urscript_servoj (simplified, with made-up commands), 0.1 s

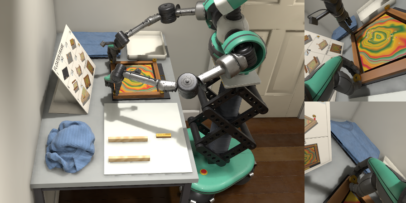R joints 80 30 -84 70 43 -97 113, 616 -246 49, 0 1 -100, 29 -96 -1, 19, tips 14 29 124, 23 62 125, 7 63 125, -9 41 57, -21 40 52. L joints 72 20 -64 55 90 -65 -54, 615 48 48, 0 0 -100, -22 98 0, 18, tips 16 -30 124, 24 -61 126, 6 -64 125, -10 -40 58, -21 -41 52. Torso joints 236. Base. Camera 715 1655 1300, -14 -76 -63, -99 13 7
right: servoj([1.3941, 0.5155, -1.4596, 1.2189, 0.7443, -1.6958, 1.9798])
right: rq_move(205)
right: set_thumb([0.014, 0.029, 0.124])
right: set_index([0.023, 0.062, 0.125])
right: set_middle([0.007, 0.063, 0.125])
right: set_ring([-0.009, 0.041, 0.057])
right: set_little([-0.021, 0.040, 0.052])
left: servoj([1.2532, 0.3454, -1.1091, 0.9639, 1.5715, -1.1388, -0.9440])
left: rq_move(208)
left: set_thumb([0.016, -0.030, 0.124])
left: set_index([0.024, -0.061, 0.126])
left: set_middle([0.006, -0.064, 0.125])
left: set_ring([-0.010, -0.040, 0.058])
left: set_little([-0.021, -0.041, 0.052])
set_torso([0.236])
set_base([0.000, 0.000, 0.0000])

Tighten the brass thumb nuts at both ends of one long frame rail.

right: servoj([1.3943, 0.4966, -1.4534, 1.1884, 0.7489, -1.7138, 1.9945])
right: rq_move(201)
right: set_thumb([0.014, 0.028, 0.124])
right: set_index([0.023, 0.064, 0.125])
right: set_middle([0.007, 0.064, 0.125])
right: set_ring([-0.009, 0.039, 0.058])
right: set_little([-0.021, 0.039, 0.053])
left: servoj([1.2583, 0.3319, -1.1001, 0.9309, 1.5890, -1.1623, -0.9947])
left: rq_move(204)
left: set_thumb([0.016, -0.029, 0.124])
left: set_index([0.024, -0.063, 0.126])
left: set_middle([0.006, -0.065, 0.125])
left: set_ring([-0.009, -0.040, 0.059])
left: set_little([-0.021, -0.040, 0.053])
set_base([0.000, 0.000, 0.0003])
